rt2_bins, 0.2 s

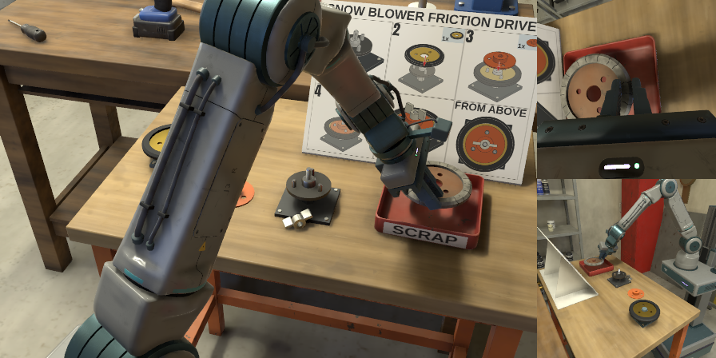R 602 -182 67, 29 -49 -82, -96 -17 -23, 14. Camera -225 -336 718, 69 39 -60, 48 -88 -2

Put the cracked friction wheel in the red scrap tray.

0 128 129 113 128 128 128 255
